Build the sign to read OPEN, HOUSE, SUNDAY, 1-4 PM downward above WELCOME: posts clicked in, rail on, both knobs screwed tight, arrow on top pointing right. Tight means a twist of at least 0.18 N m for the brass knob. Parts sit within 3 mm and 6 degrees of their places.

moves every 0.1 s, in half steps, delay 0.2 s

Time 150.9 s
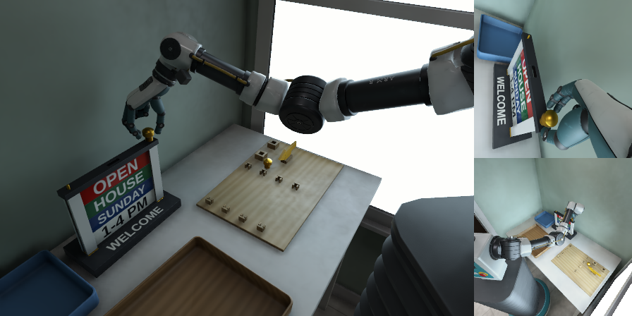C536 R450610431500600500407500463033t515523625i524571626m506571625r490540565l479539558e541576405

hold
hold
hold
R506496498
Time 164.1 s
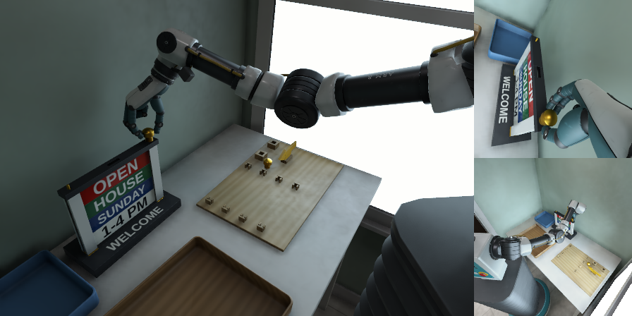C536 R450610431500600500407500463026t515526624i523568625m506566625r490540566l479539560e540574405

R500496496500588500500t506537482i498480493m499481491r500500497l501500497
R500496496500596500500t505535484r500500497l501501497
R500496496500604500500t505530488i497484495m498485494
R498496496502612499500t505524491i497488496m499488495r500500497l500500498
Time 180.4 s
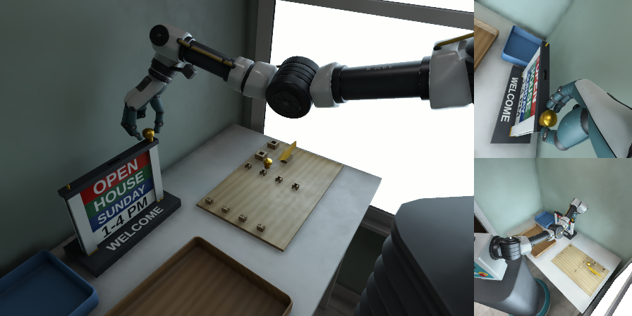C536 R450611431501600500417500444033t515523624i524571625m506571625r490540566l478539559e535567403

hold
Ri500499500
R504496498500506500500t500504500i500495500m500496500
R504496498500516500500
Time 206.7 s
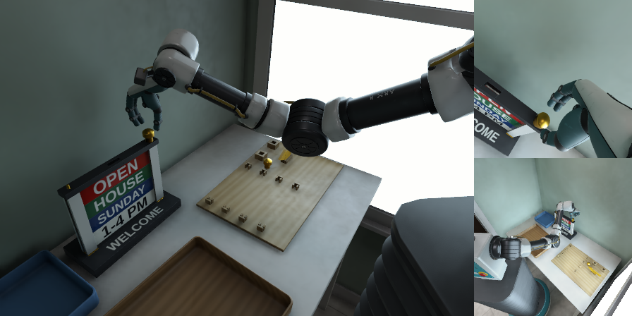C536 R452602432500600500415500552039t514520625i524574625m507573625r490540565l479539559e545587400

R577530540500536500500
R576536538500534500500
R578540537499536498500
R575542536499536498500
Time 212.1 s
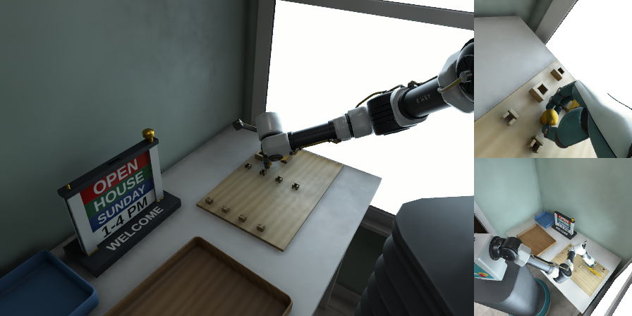C536 R536666477500600500535500594023t515528624i524566625m506565625r491541557l479541552e599590423

Rt501520494i499491497m500491496r500501499
Ri499490497m500490496
R499496498t501517495i499491498m500491497r500501499
Ri498492498l502497503
Ri498492498
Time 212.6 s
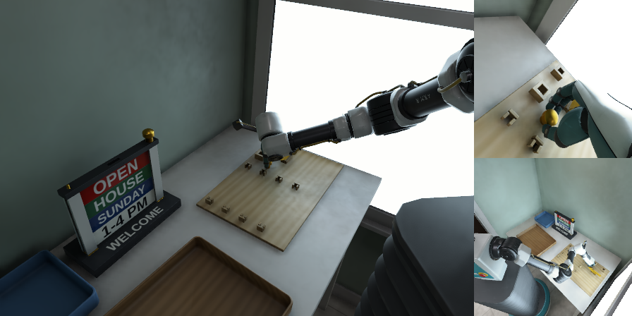C536 R536666477500600500535500594022t515528624i524565625m506565625r490542556l478542551e599590423

Rl502497503
hold
hold
hold
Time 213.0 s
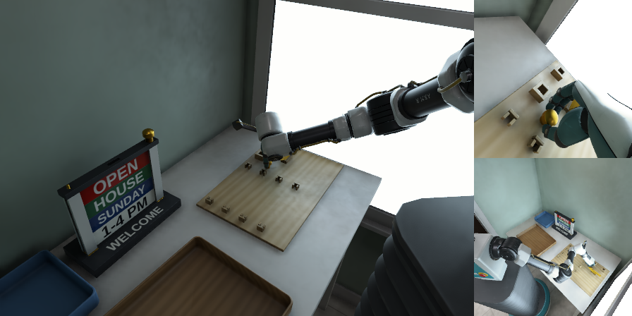C536 R536666477500600500535500594022t515528624i524565625m506565625r490543556l480538554e599590423

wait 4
R499480498
R495462493500496500500
R472446475500480500500
R450442451500464500500
R429440432500448500500
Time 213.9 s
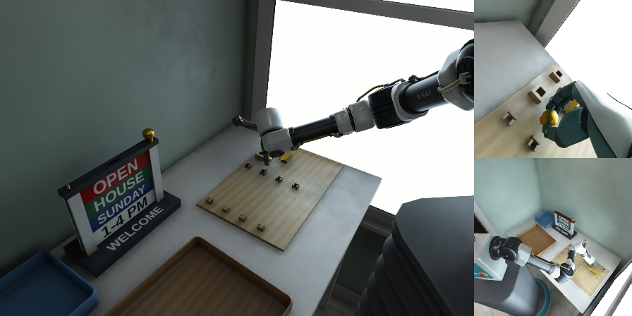C536 R533660475500600500529500596022t515528624i524565625m506565625r490543556l480538554e600585427

R419444423500440500500
R412446417500436500500
R411450415500436500500
R412456417498436501500
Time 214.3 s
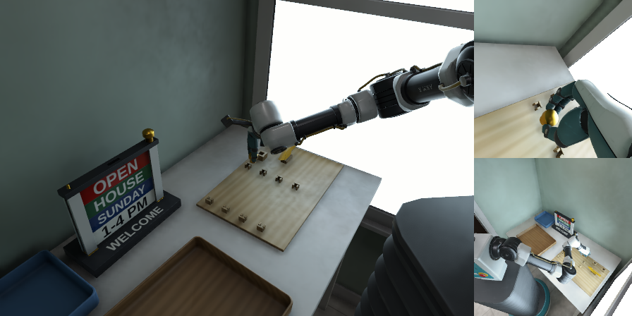C536 R517648459500600500487500599022t515528624i524565625m506565625r490543556l480538554e600582429

R412458417498436501500
R412460417500434500500
R412462417500434500500
R412468417500436500500
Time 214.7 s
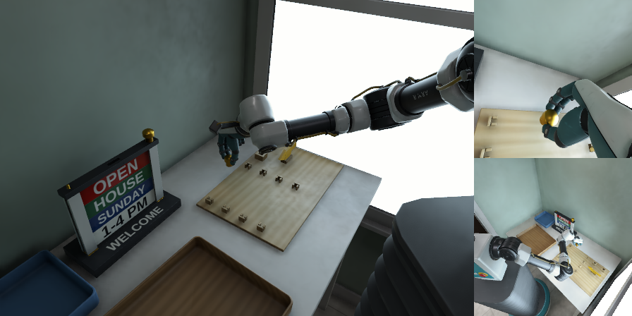C536 R498639442500600500443500582022t515528624i524565625m506565625r490543556l480538554e594591422

R415476420500438500500
R431492433500448500500
R450506451501462502500
R476508473501480502500
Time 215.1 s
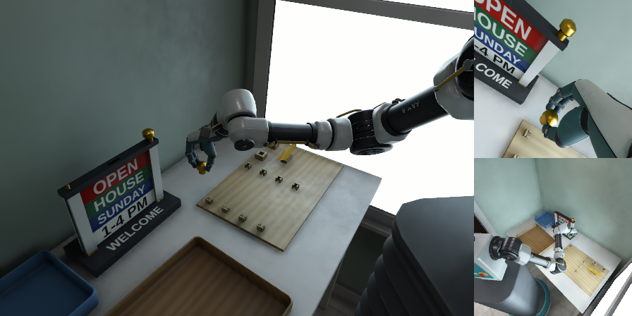C536 R480635426501600500413501550022t515528624i524565625m506565625r490543556l480538554e581600410

R494500492
hold
R504496500498500501500
hold
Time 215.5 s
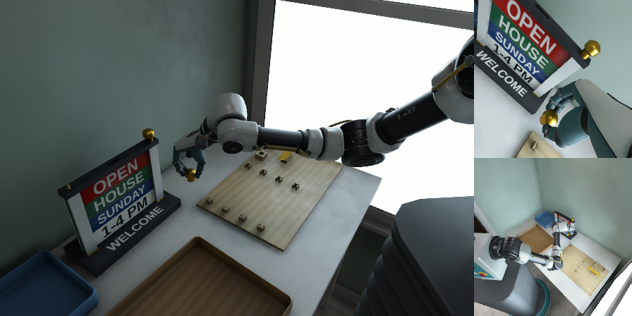C536 R477637423500600501409500542022t515528624i524565625m506565625r490543556l480538554e579602407

R501496497
B500500501
B500500508
B501499520
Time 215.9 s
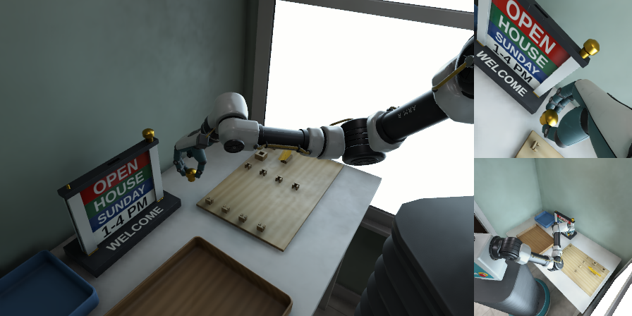C536 R477637423500600500409500542022t515528624i524565625m506565625r490543556l480538554e579602408

B502498535
B503497548
B504496559
B504496566
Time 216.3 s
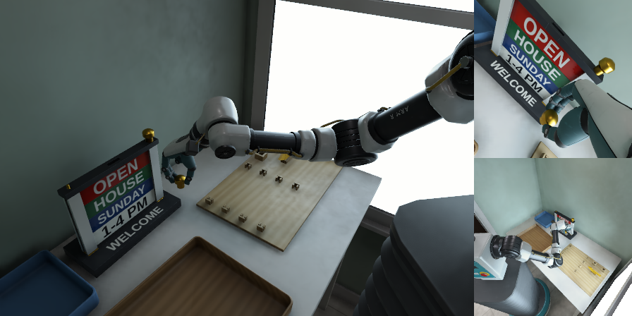C536 R469636413500600500406500534022t515528624i524565625m506565625r490543556l480538554e573602407

B504496571
B504496573
B504496570
B504496565
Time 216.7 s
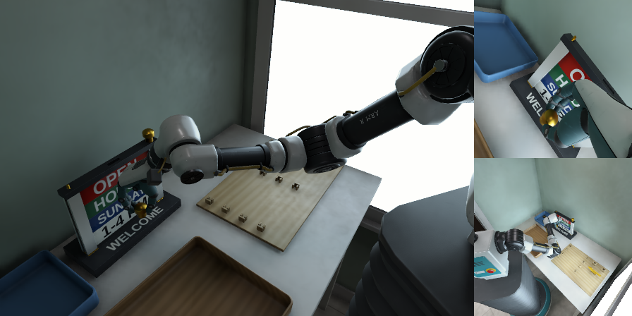C536 R447637381500600500401500512022t515528624i524565625m506565625r490543556l480538554e549602398

B503496555
B502497545
B502498532
B501499517
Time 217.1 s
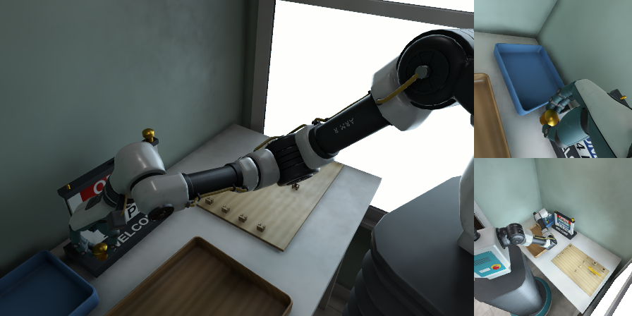C536 R436637354500600500400500495022t515528624i524565625m506565625r490543556l480538554e533602388

R504494498
hold
hold
hold
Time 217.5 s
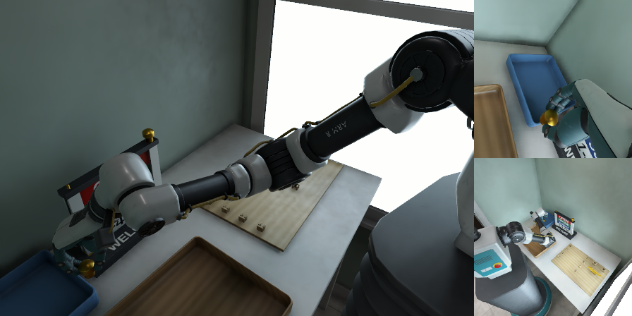C536 R434637349500600500400500492022t515528624i524565625m506565625r490543556l480538554e531602386

hold
hold
hold
R495472513500488500500
R487448527500476500500
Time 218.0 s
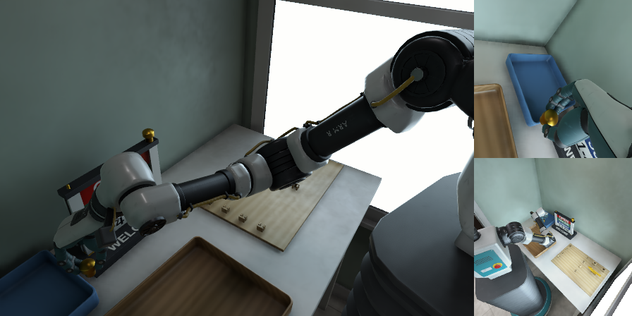C536 R434637349500600500400500492022t515528624i524565625m506565625r490543556l480538554e531602386

R482432540500470500500
R479428543500466500500
R479426543500464500500
R480430541500464500500
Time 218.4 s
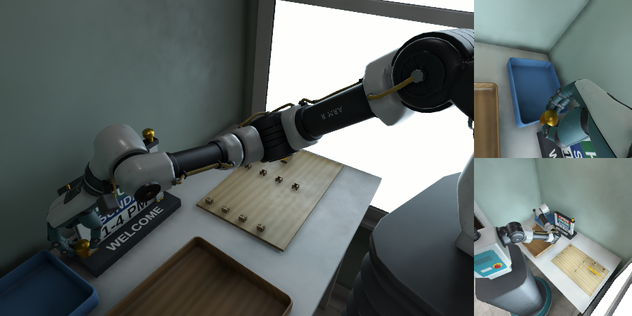C536 R431627356500600500403500475022t515528624i524565625m506565625r490543556l480538554e527592397

R478430541500464500500
R478434541500466500500
R479436543498466501500
R481442543498466501500
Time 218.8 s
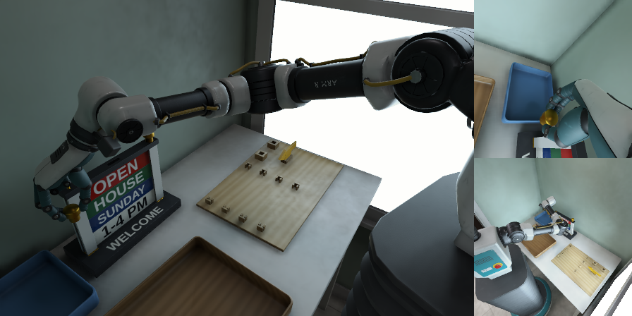C536 R426613365501600500414501450022t515528624i524565625m506565625r490543556l480538554e521571409

R481448543500464500500
R481456543500464500500
R480472541500464500500
R483490537500466500500
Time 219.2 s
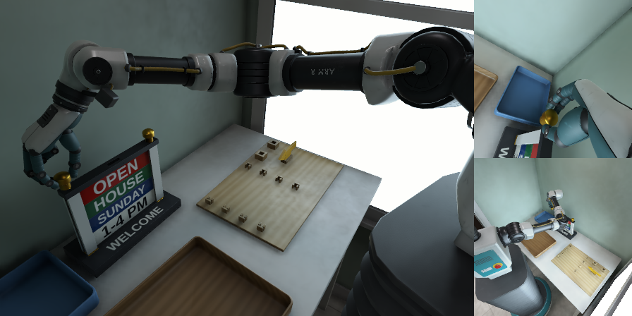C536 R420600376500600500432500427022t515528624i524565625m506565625r490543556l480538554e514563406

R490516523500474500500
R496534512503486501500
R502526506503494501500
hold
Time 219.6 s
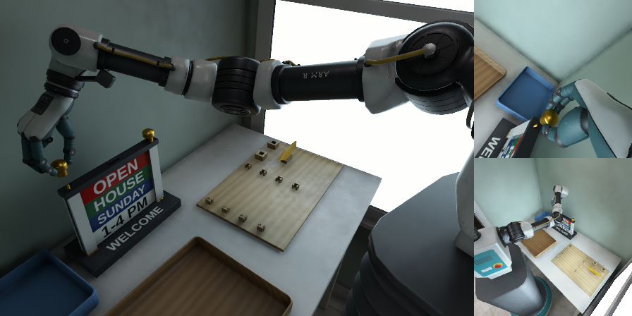C536 R417603382500600500446500416022t515528624i524565625m506565625r490543556l480538554e506566396

hold
hold
hold
hold
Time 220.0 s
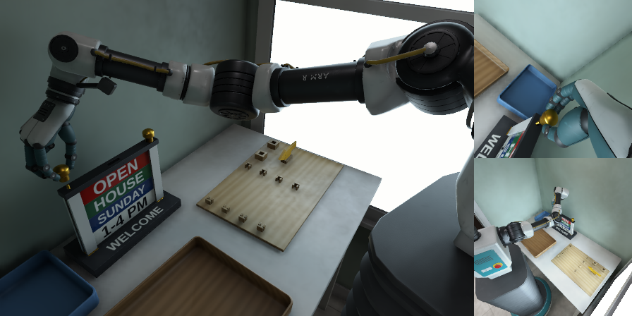C536 R417605383500600500447500415022t515528624i524565625m506565625r490543556l480538554e506566395

hold
R508494499
hold
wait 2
R504498498
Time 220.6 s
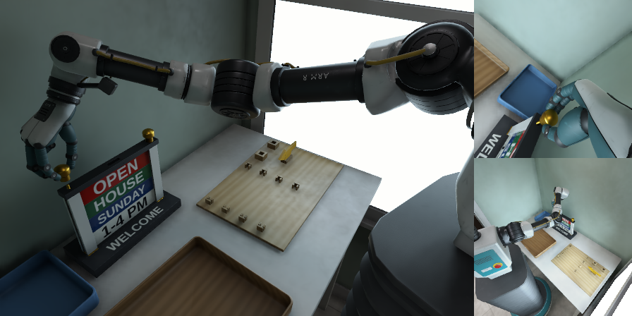C536 R417605383500600500447500415022t515528624i524565625m506565625r490543556l480538554e507566396

R504504498
R506512498
R506516500
R506514500
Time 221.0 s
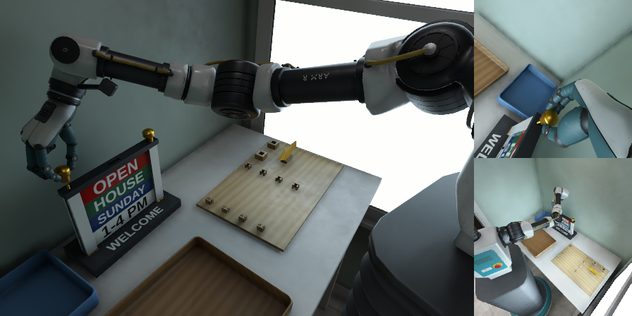C536 R417606383500600500447500415022t515528624i524565625m506565625r490543556l480538554e507566396

R504508498
R504506498
R506504498
hold
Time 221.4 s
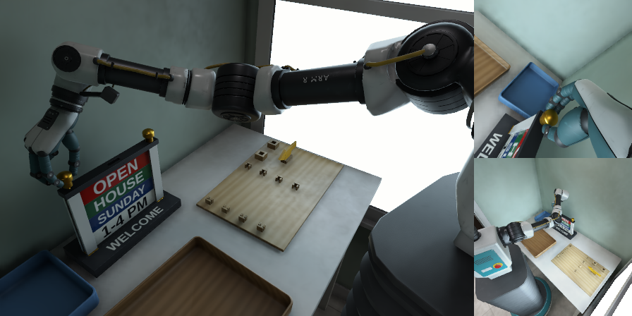C536 R417609383500600500447500415022t515528624i524565625m506565625r490543556l480538554e507567395

R504498498
R504498498
hold
hold
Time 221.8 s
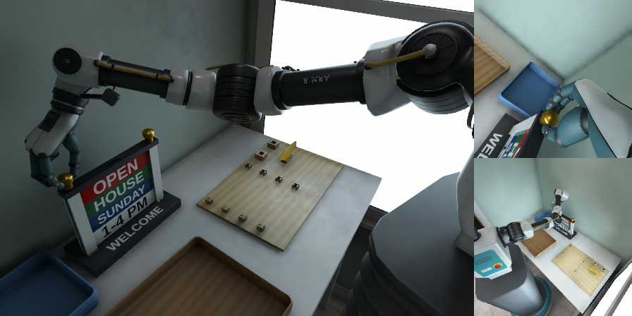C536 R417610383500600500447500415022t515528624i524565625m506565625r490543556l480538554e507568395

R504498498500506500500
R504498498500516500500
R504498500502538499500
R504498500502558499500
R504498500500566500500
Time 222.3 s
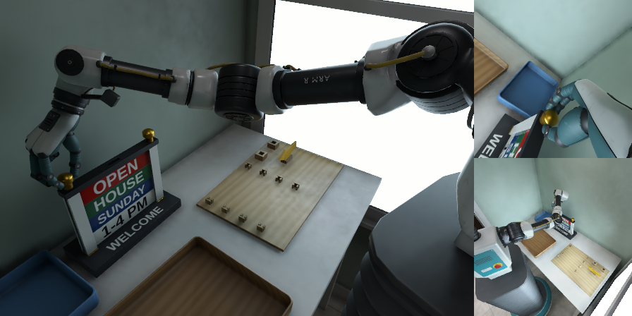C536 R417610383500600500440500420022t514528624i524565625m506565625r490543556l480538554e511568400

R504498500500568500500
R504498498500568500500
R504498498500570500500
R504498498500576500500
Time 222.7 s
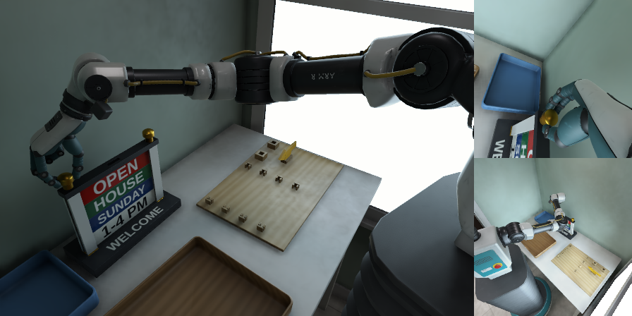C536 R418610383501600500410500457022t514528624i524565625m506565625r490543556l480538554e518565410

R502498499502588499500
R502500499502598499500
R502500499502606499500
R503500501502610499500
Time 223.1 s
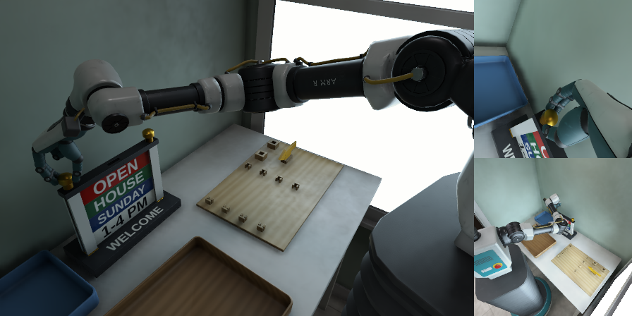C536 R418610383500600500401500516022t514528624i524565625m506565625r490543556l480538554e518578401

R502500499501614497500
R502500499501608497500
R504498498501594497500
R504498498502584499500
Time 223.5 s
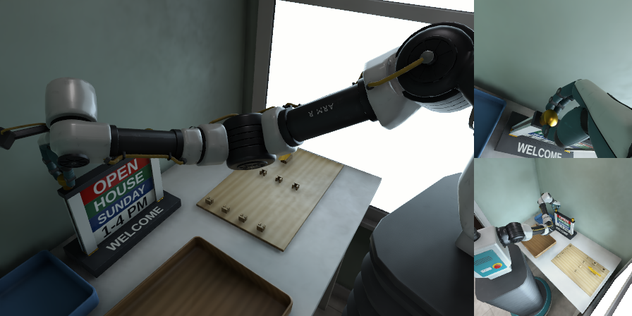C536 R417610383500600499436500577022t514527624i524565625m506564625r490543556l480538554e510587378

R504498498502568499500
R506498498502536499500
hold
hold
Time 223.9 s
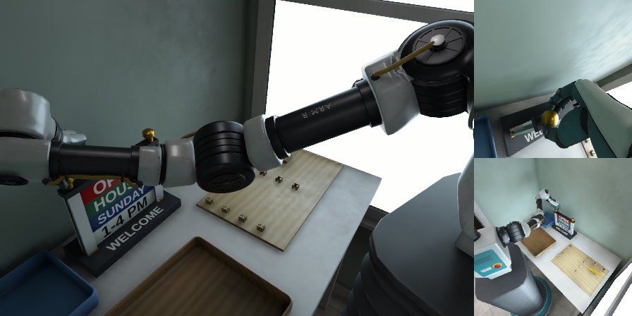C536 R417610383500600500496500600022t513527624i524564625m506564625r490543556l480538554e499577357

R504496498500494500500t502515496i499494498m500493497l500499500
R504496498500484500500t501506498i500497499m500497499l499500500
R504498498498458501500t500499500i500501500m500501500l500501500
R504496498498430501500t499497500i500503500m500503500l501501500
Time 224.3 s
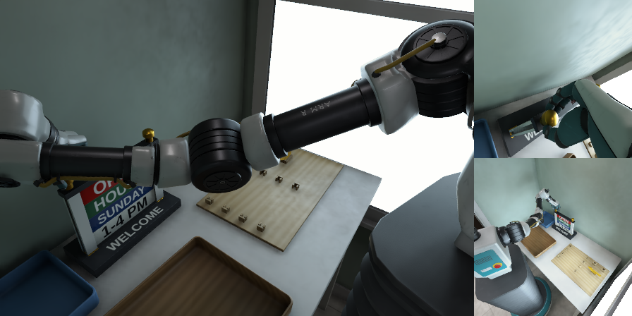C536 R417610383500600500494500600022t513527624i524565625m506565625r490543556l479538554e499579358

R504496500500414500500t499496500i500505500m500505500l501500500
R503496501500408500500t500495500i500505500m500506500r500499504l500500502
R502496499500404500500t501497500m500504500l500500503
R504494498498404501500t502499500r500498507
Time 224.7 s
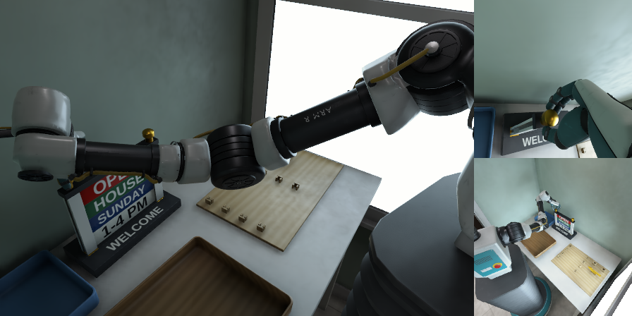C536 R417610383500600500445500584030t513524624i524569625m506569625r490543556l479538554e509587377

R504494498498402501500
R504494498498404501500r500500504l501500502
R501494497497412499500r500500502
R499492498497418499500r500500502
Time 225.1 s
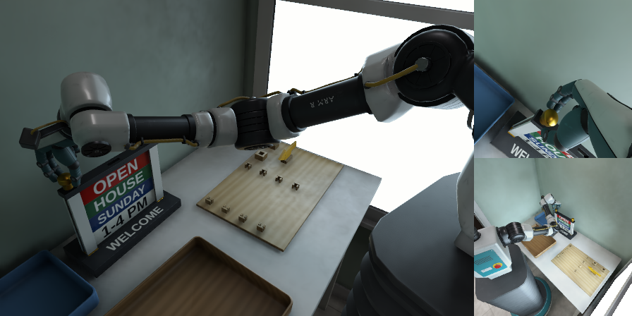C536 R418611383500600501404500527034t515522624i524571625m506572625r490540563l479538557e518577403

R499494498498424501500l500501501
R500494500499428503500r500500502
R499494503498432501500
R501494502498434501500
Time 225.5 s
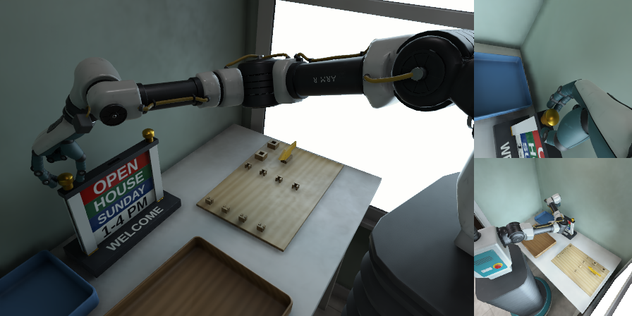C536 R418611382501600501406501467034t515522624i524571625m506572625r490541565l479539559e518565410

R502496499498434501500
R502496499500436500500
R504496494500446500500
R506496493500470500500
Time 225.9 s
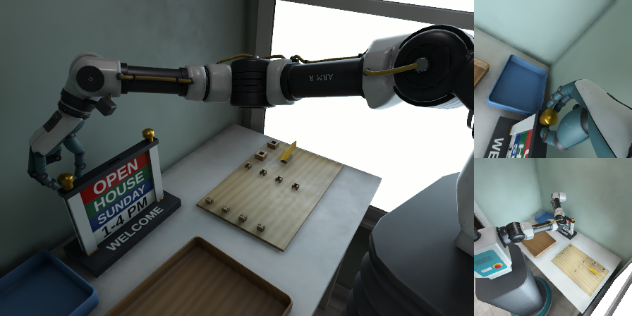C536 R417610383500600500432500427034t515522624i524571625m506572625r490541566l479539559e510568400

R506496498
hold
hold
hold
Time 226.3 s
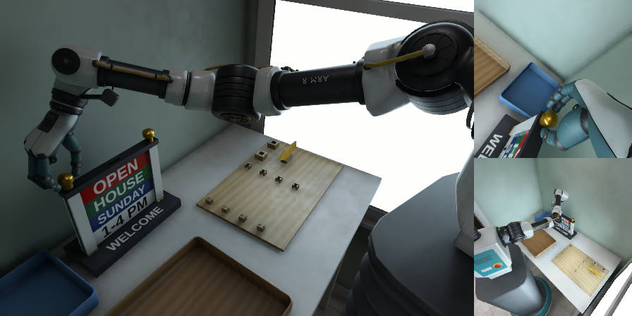C536 R417610382501600500447500415034t515522624i524571625m506572625r490541566l479539559e507568395

R504496500501506502500t500503500i500497500m500496500
R504496500501516502500t500504500i500496500m500495500
R504496500500536500500t500504500i500496500m500495500
R504496500500556500500t500504500i500496500m500496500
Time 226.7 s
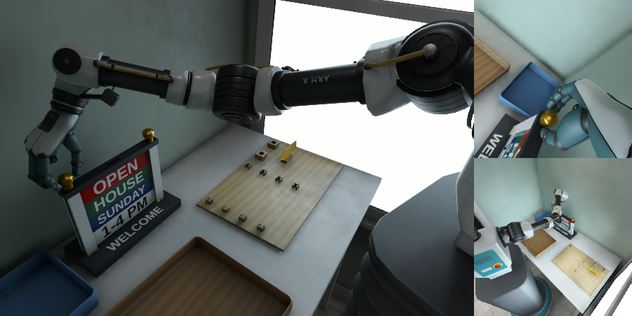C536 R417610383500600500444500417031t515523624i524570625m506570625r490541566l479539559e509568398

R506496500500566500500t500504500
R506496498500568500500t501512497i499494498m500494497r500500499
R503496497500568500500t503528489i498486495m499485493r500500497l500500498
R503496497500568500500t506538482i497480493m499480490
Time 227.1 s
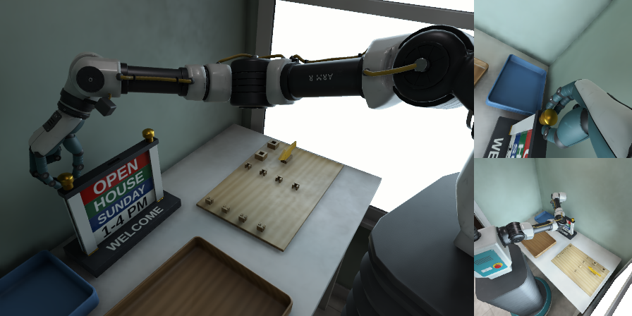C536 R417610383500600500419500441025t515527624i524567625m506566626r490541566l479539559e516566407

R503496497500574500500t505534485i497482494m499482492r500500497l501500497
R503496497500586500500i497482494m499482492r500500497
R501498497500596500500t504529488i497483495m499484493l501501498
R500498500500606500500t503524491i498487496m500487495r500500497l500500498
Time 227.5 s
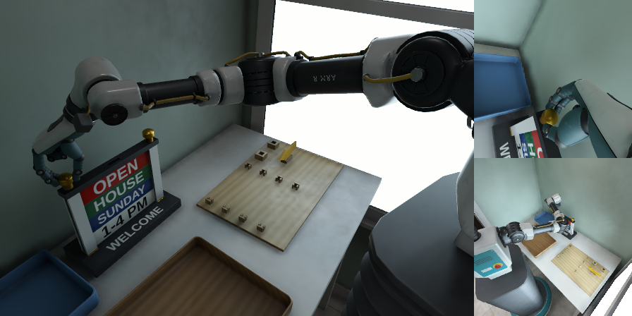C536 R418610383501600500401501488020t514530623i524566625m506565625r490541563l479539557e519568409

R500498500500612500500t503519494i498490497m501491497l500500498
R501498497502614499500t502514496i498493498m501494498r500500497l500500498
R501498497501610497500t501510498i498495499m501497499l500501498
R501498497501598497500t501508498i499497499m500498499r500501497l500501498
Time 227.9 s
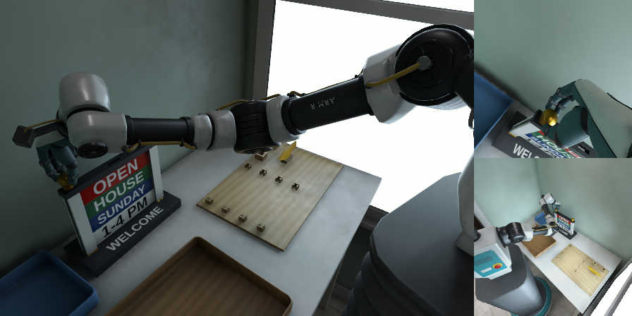C536 R418610383499600499420500560021t515528624i525565625m506563624r490540560l479539555e514586388

R503498497501586497500t501506499i499499500m500499500
R505498496501570497500t503507499m500499500r500502499l500501499
R505498496502538499500t504511497i499498499m500498499
Rt505515496i499495498m500495498r499501500
